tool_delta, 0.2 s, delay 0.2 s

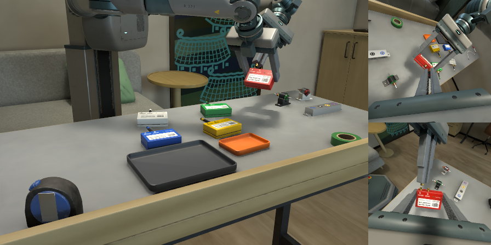R 230 186 948, 35 76 54, 83 1 -55, 79. L 229 154 995, -43 65 -63, -77 -63 -11, 7. Camera 1095, 0 34 94, 100 0 0

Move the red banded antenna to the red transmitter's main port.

R500500500500500500487 L498501503500500500493
